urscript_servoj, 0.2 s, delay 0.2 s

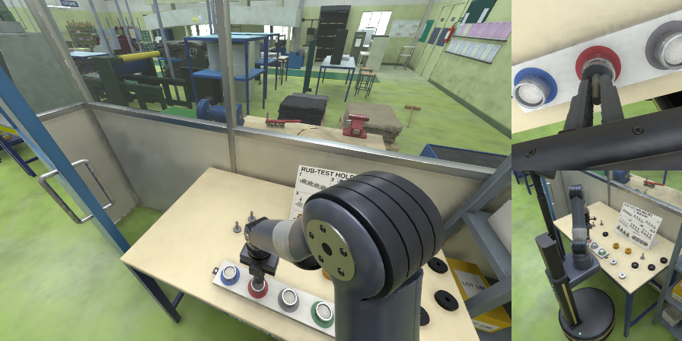R joints -50 32 106 0 42 50, 297 283 100, -1 0 -100, -1 -100 0, 11. Torso joints 534. Base. Camera 21 187 753, 74 29 -61, 37 -93 0
servoj([-0.8699, 0.5593, 1.8502, 0.0055, 0.7386, 0.8722])
rq_move(229)
set_torso([0.534])
set_base([0.000, 0.000, 0.0000])

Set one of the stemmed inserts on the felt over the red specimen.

servoj([-0.8842, 0.5739, 1.8716, 0.0059, 0.7029, 0.8860])
rq_move(238)
